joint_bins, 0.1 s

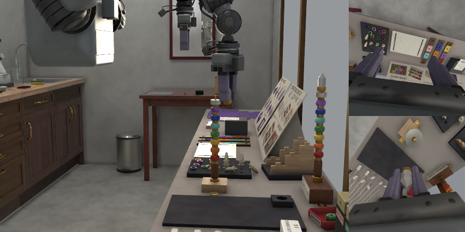R joints 123 9 -124 105 -55 25 -140, 449 -35 1095, 0 0 -100, 60 80 0, 23. L joints 17 131 -8 130 -71 37 127, 295 445 1233, 0 0 -100, 0 100 0, 94. Torso joints 656. Base. Camera 409 -1334 1242, -9 98 -15, 100 9 0

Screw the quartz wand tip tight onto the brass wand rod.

137 121 128 130 135 135 102 0 128 128 128 128 128 128 128 255 128 128 128 128
